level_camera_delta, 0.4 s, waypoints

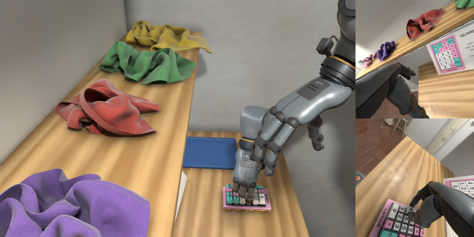R 185 656 764, 2 98 20, -35 19 -92, 3, tips 17 32 123, 25 60 125, 6 44 72, -13 40 65. L 181 323 482, 0 100 0, 95 0 32, 96, tips 17 13 122, 29 -106 123, 6 -107 125, -18 -107 121. Camera 715, -1 47 88, 100 3 0

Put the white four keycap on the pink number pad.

R500515501500500500497t501502499i499497500m500500500r500500500 L500500501
